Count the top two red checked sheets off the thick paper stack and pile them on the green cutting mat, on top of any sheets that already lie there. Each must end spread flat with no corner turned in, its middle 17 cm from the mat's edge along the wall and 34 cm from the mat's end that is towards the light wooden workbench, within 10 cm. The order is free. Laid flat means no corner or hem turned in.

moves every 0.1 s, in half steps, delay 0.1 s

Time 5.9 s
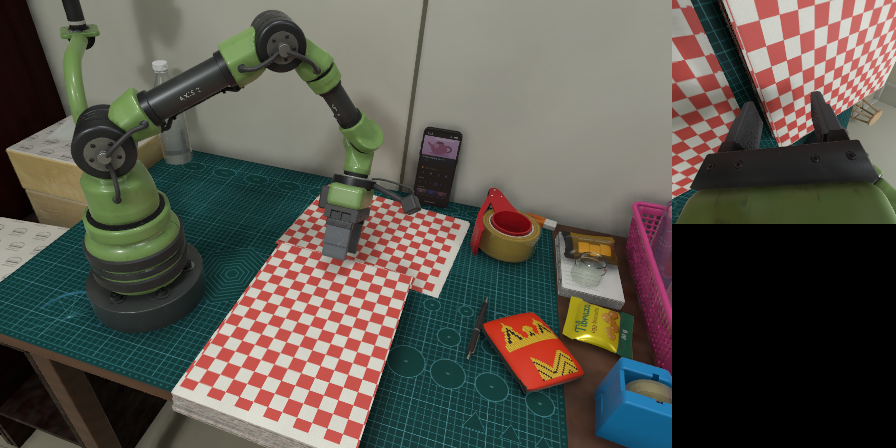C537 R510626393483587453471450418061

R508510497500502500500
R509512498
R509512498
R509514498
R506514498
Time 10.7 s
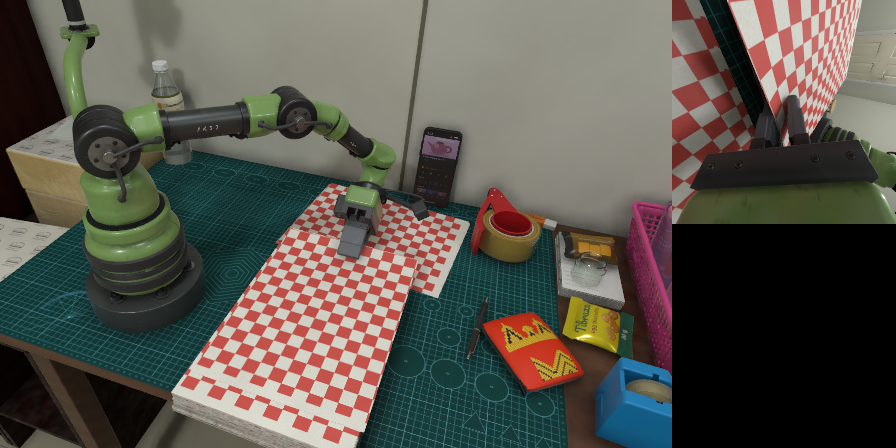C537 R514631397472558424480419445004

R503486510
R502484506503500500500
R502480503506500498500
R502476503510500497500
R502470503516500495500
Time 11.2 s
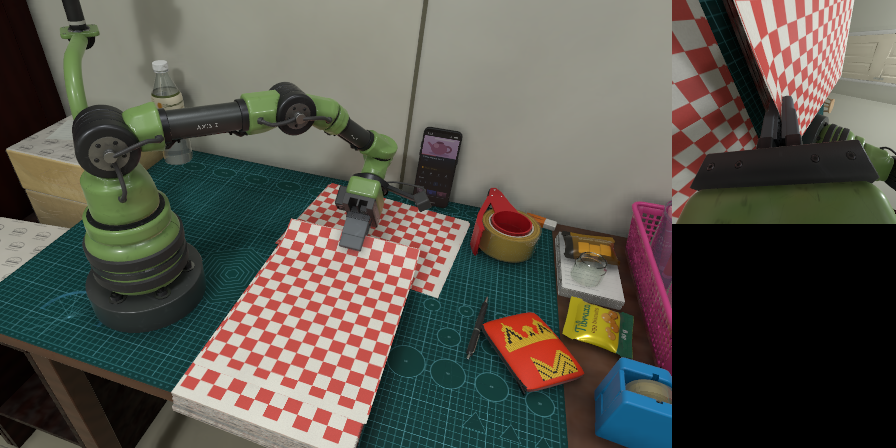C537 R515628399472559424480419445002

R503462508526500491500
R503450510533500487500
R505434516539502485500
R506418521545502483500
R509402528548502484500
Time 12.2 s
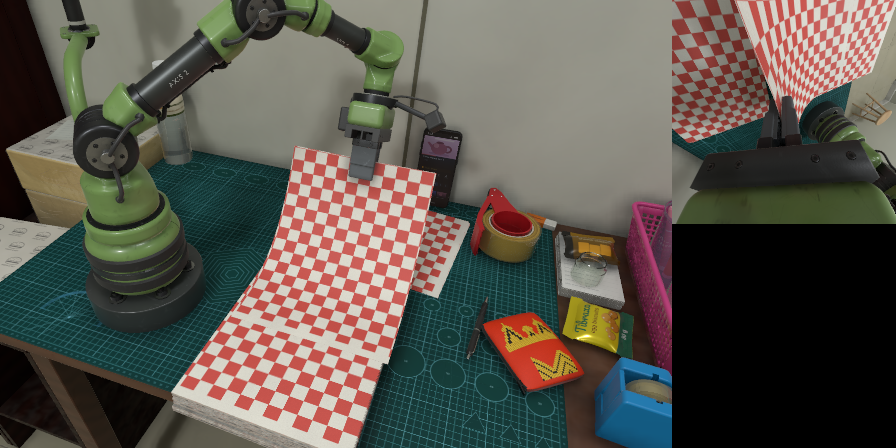C537 R518595408488593464469462413002

R518370554537480489500
R517382552538472491500
R513402548535466493500
R511424542534460495500
R508440537530458497500
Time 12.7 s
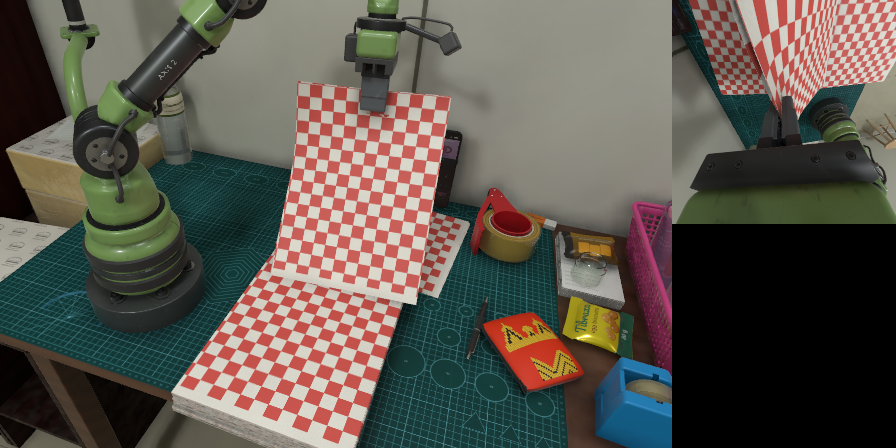C537 R521572418498599488483487402002

R505450534527454499500
R502460529520452500500
R499470526513450500500
R497482520504450499500
R495490516496450498500
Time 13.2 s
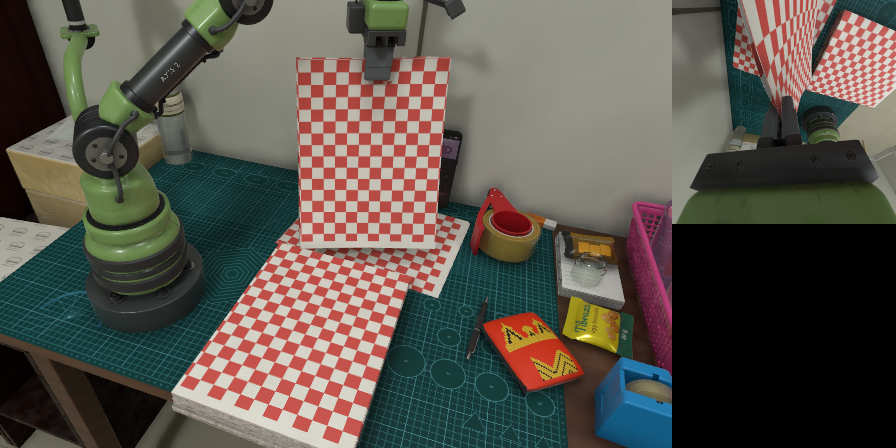C537 R522563424500600502515502401002

R495498514490450497500
R497500510486450495500
R502502506486450495500
R506502505487450492500
R511502504487450492500
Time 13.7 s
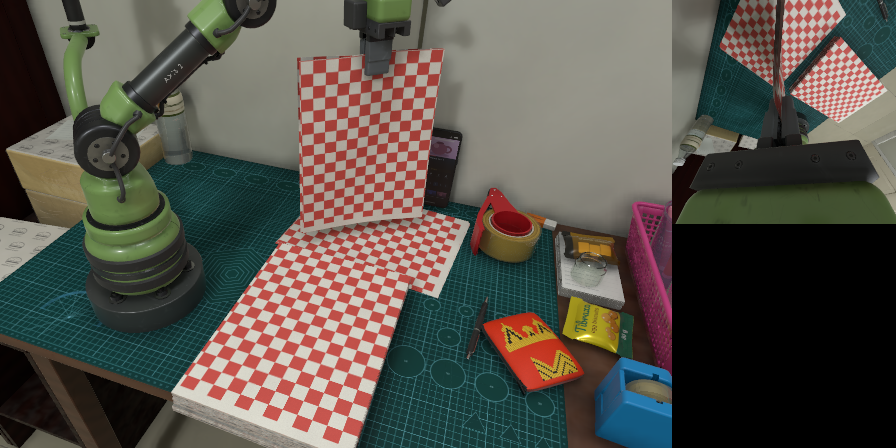C537 R522562426502600496547495412002

R514502502487450490500
R520502500487452490500
R526502498488452487500
R535504493488452487500
R544504489488452484500
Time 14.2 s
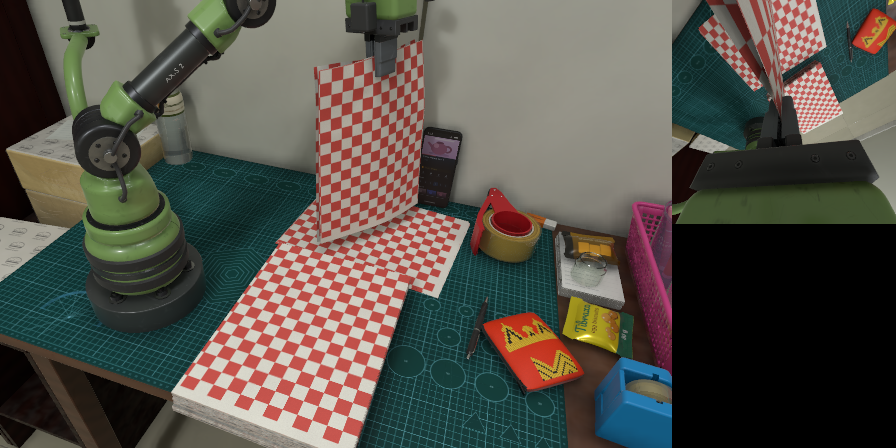C537 R525563426512599489573484433002

R555504483487454480500
R564504479486456475500
R576506475484462469500
R585506473483470465500
R587506472482482463500
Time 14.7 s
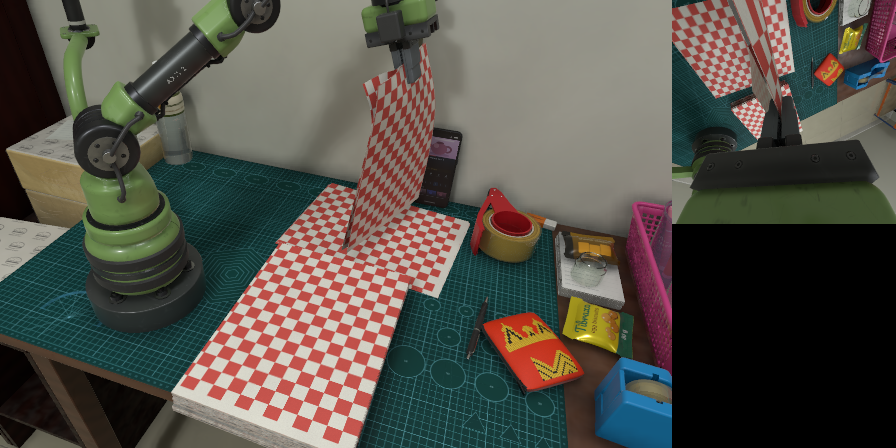C537 R537564423530594486585467460002

R581504474485490464500
R566502478489494468500
R550500483492498476500
R532500489495500484500
R516500495497500492500
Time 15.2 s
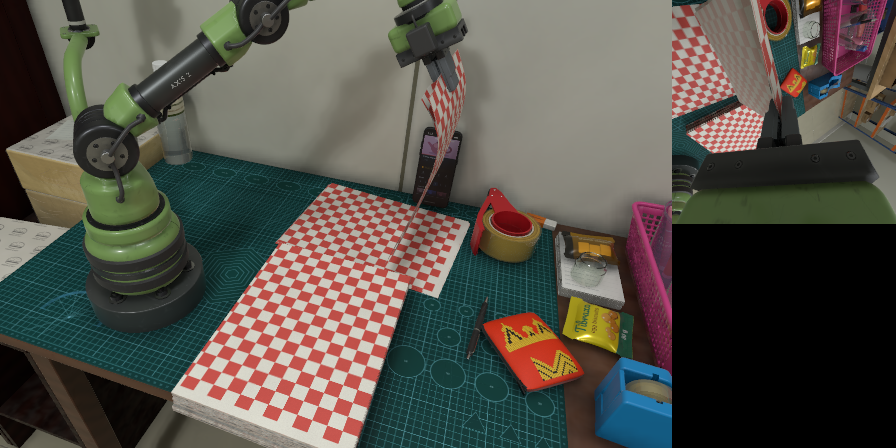C537 R551565418550584481579446470002

hold
R502500499
hold
hold
hold
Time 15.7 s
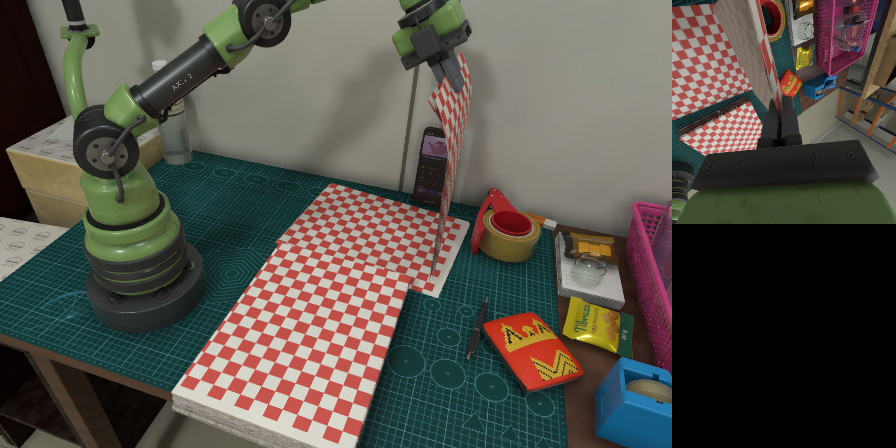C537 R552565418552583480578444470002

R491504504502500506500
R477510510505500514500
R461518515510500523500
R447522520513500530500
R435526524513500538500
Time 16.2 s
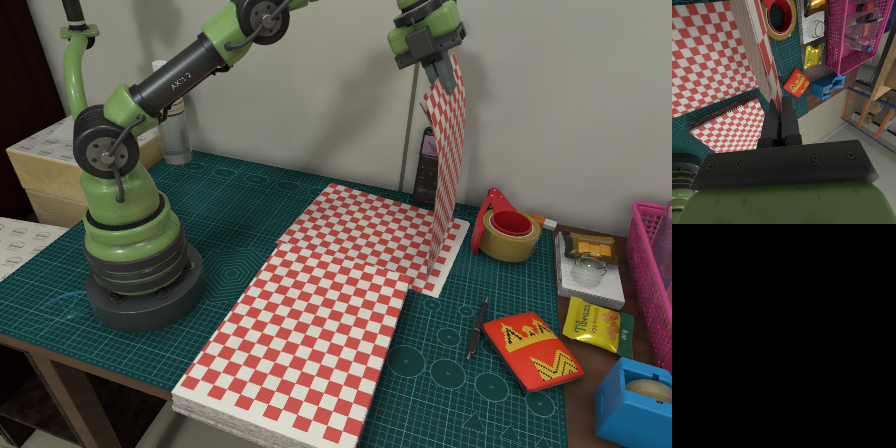C537 R548566419545587483581451468002

R428528527516500541500
R420532530516500541500
R413538534516500541500
R408544534511500532500
R405552537507500522500
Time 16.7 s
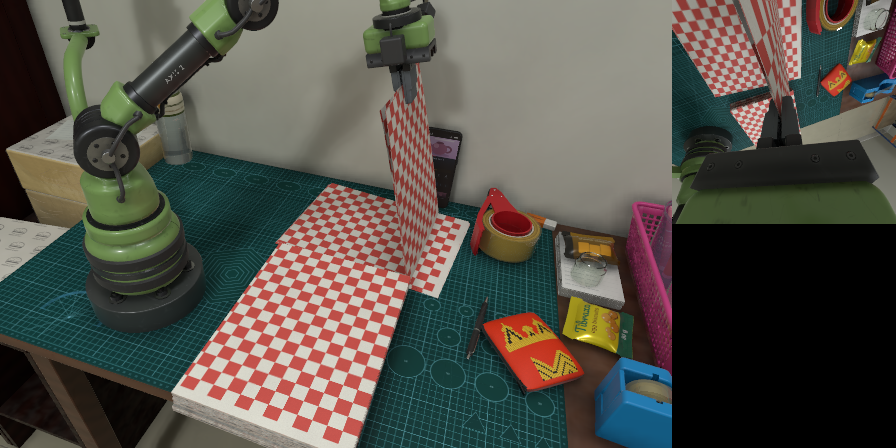C537 R533573425521597492591478465002

R404560535503500510500
R405568534501500502500
R409574532498500494500
R413580531496500491500
R419586529496500488500
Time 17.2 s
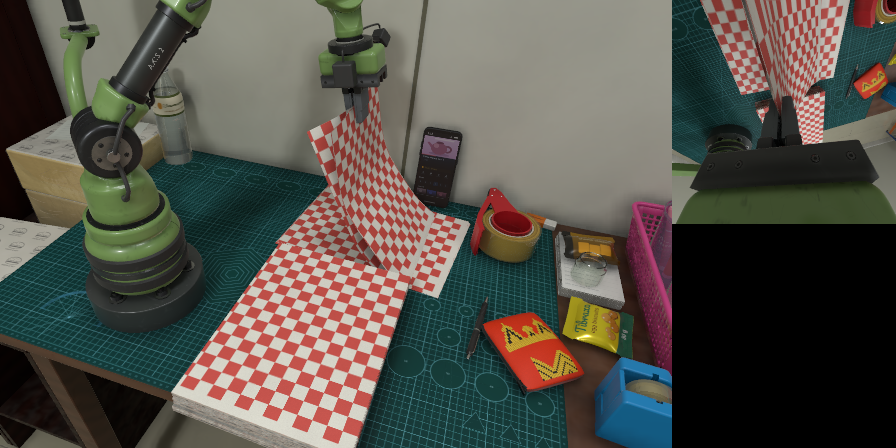C537 R515585432517598493592481465002

R423590528495500486500
R429590526494500482500
R434590525493500480500
R438588521492500476500
R444584519489500473500
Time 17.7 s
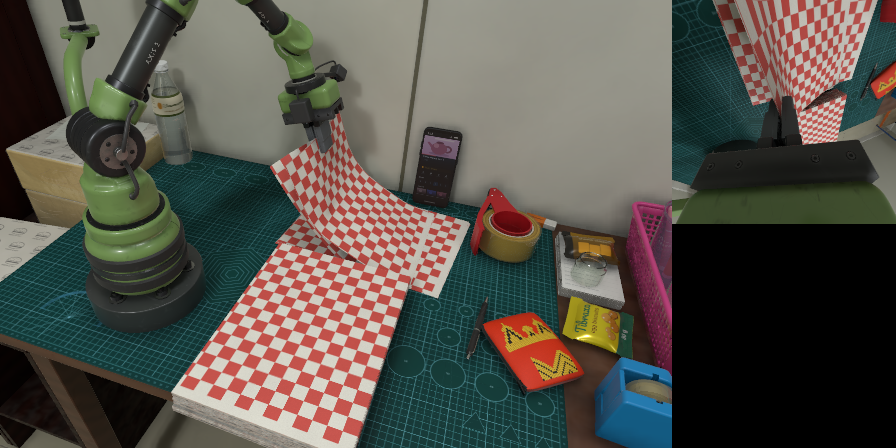C537 R501603437529595488589469466002

R450578517489500468500
R458574517488500464500
R460572517488500461500
R462572516487500460500
R464570515489500458500
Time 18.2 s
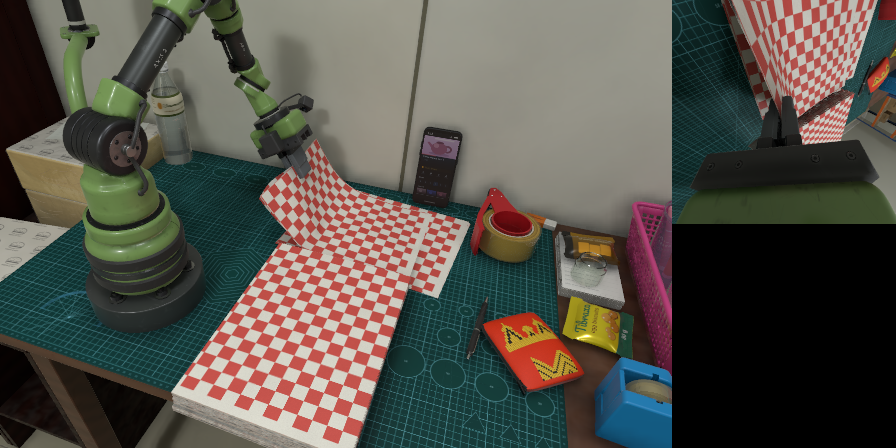C537 R492619440550584480579446470002

R466566515488500461500
R472554513490500467500
R479542508492500473500
R486526505
hold
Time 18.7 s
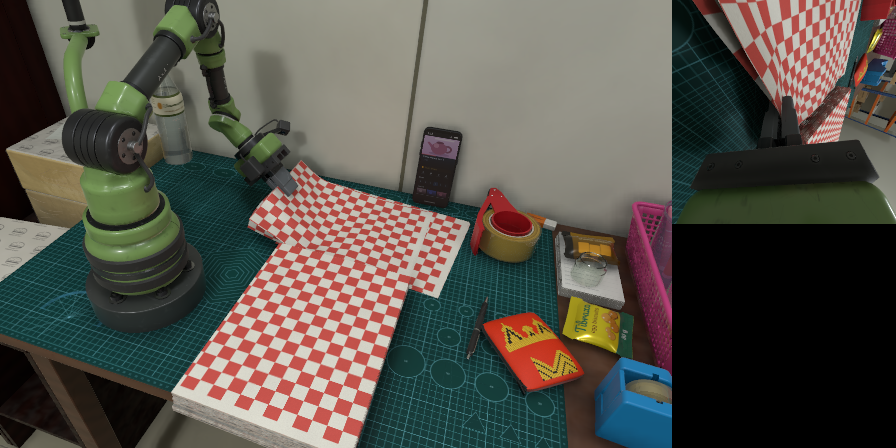C537 R486630443568569474564427475002

hold
hold
hold
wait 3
R498506504499500498500
R496512508499502498500
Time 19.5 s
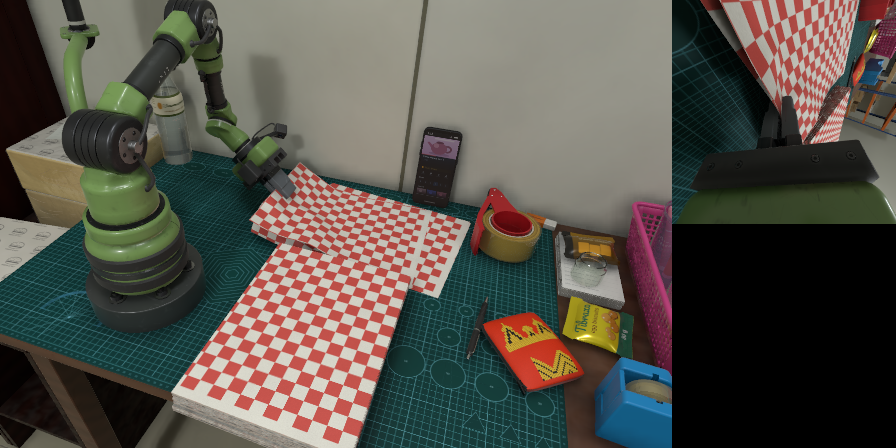C537 R486631443569567473563426475002

R495520514498504497500
R495524516498504497500
R492524516498504497500
R492524516499504496500
R492520513500504497500
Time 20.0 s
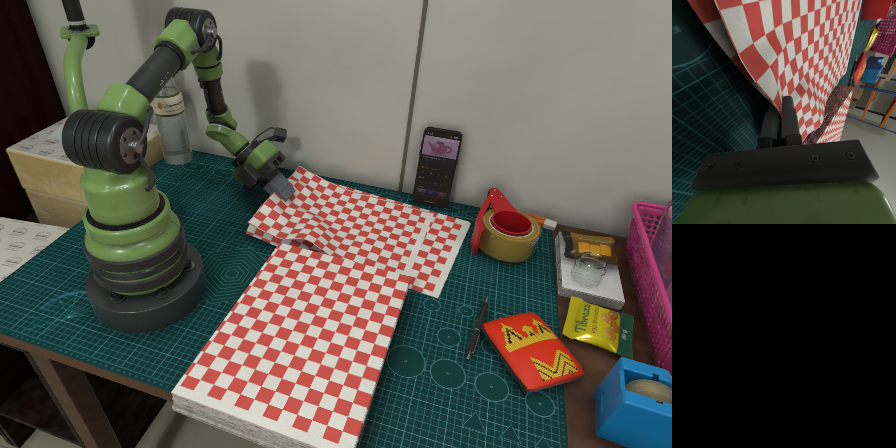C537 R485635445570565471561424475002

R496514511
R496508505500502500500
R500504503
hold
hold
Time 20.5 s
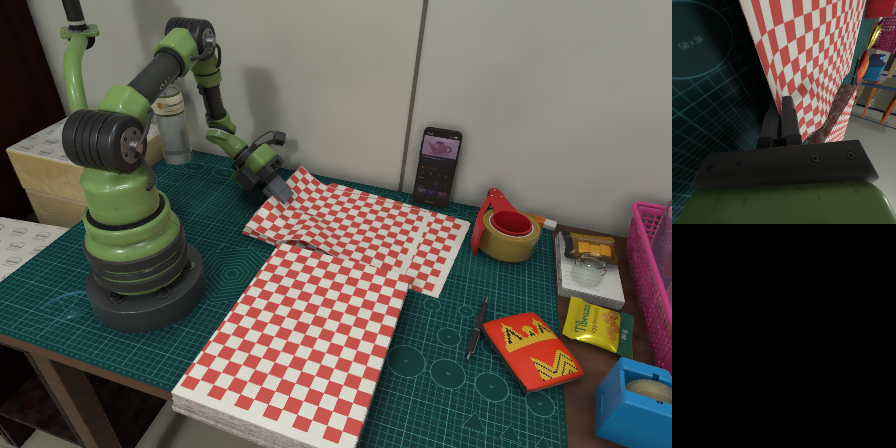C537 R484637447570565470559424474002

hold
R500498500500500500518
R500496500500500500528
R496492501
R492488503500500500511
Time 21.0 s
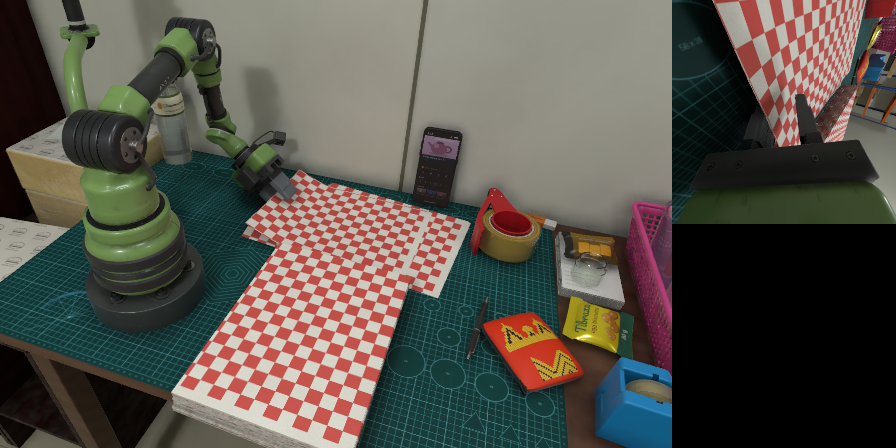C537 R484637447570565470559424474030

R485484506
R479480508500500500512
R473474511
R471466512500500500515
R476456511
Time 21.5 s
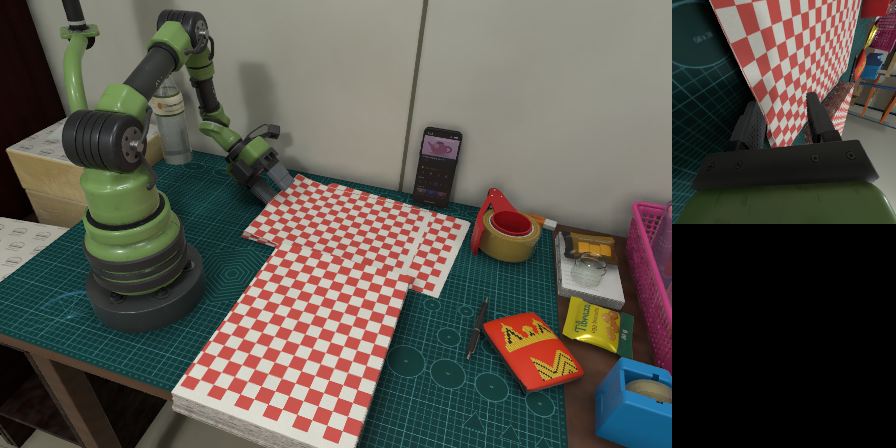C537 R480633449570565470559424474062

R485446506500500500515
R497428502502500506500
R506410498505500514504
R518392491510500523500
R528384487513500530504
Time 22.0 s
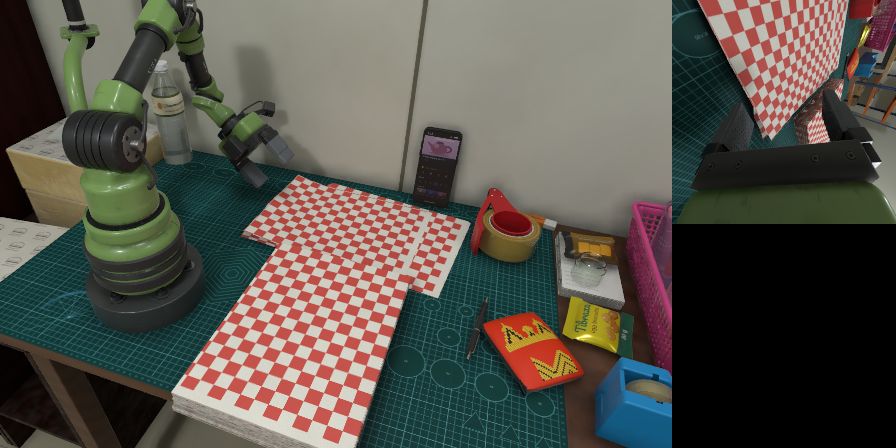C537 R478620450567568471562427473086

R535378483515500536500
R538376484516500538503
R538382484517500535500
R535392486514500532500
R529412488512500526500
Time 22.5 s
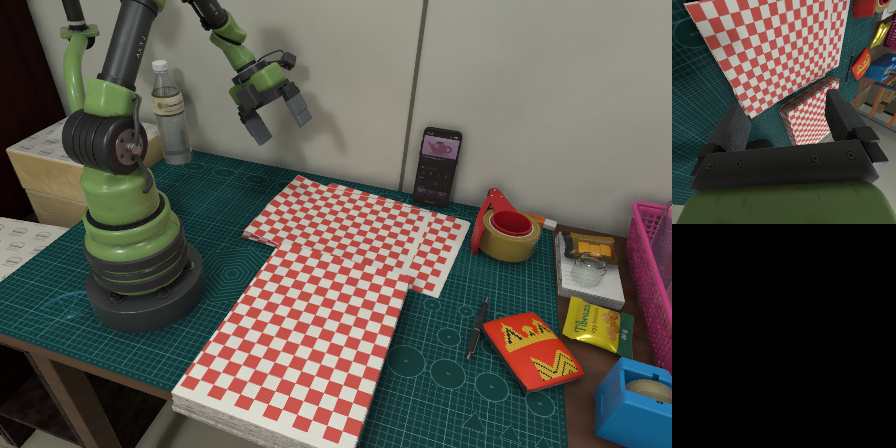C537 R485596447549585479578447466093

R521434492508500521500
R514458495
hold
R503492498501500502500
hold
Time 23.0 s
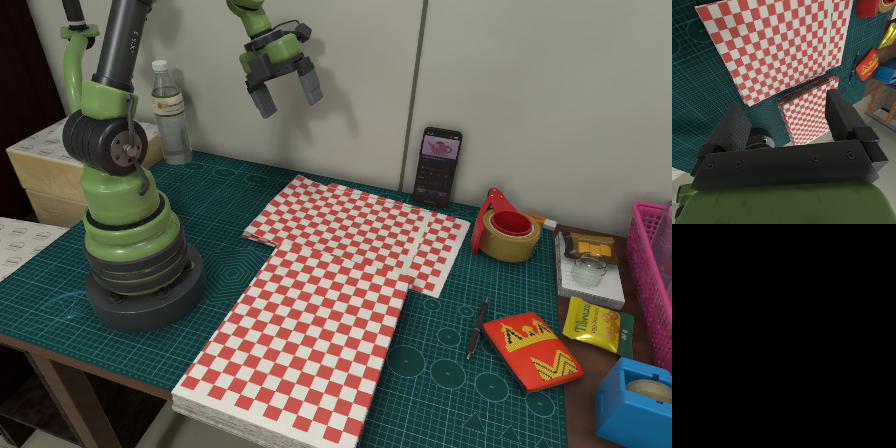C537 R488586445539591483583458464093

R500500500
hold
hold
hold
hold
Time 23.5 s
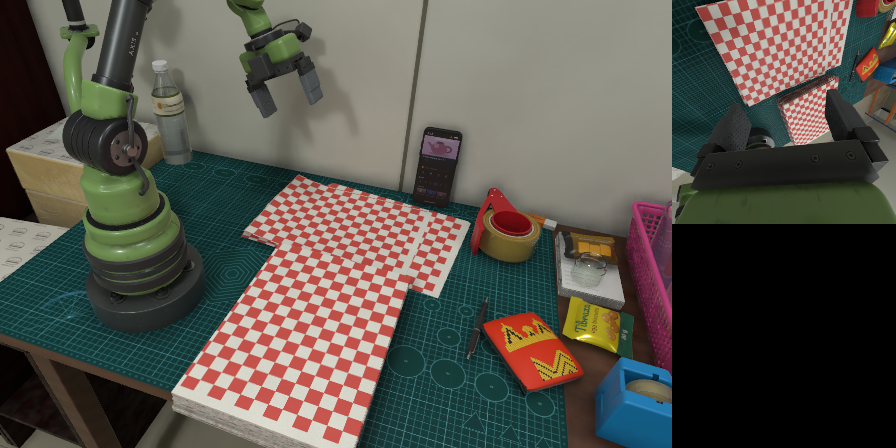C537 R488586445539591483583458464093

hold
hold
hold
hold
hold
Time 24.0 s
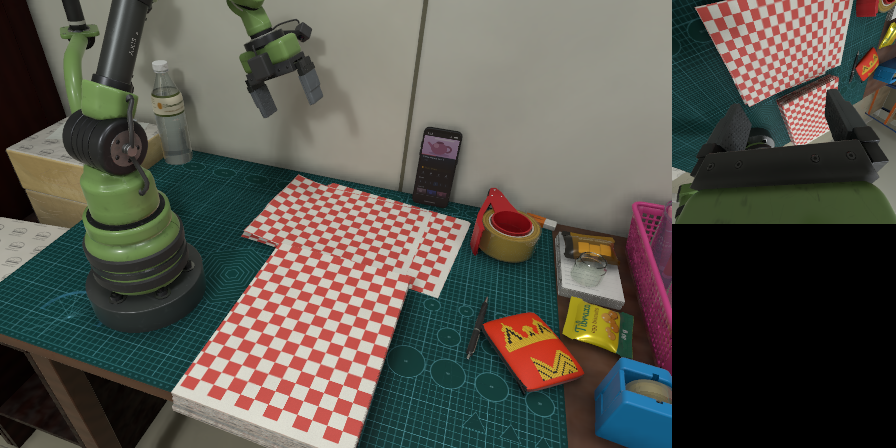C537 R488586445539591483583458464093

done
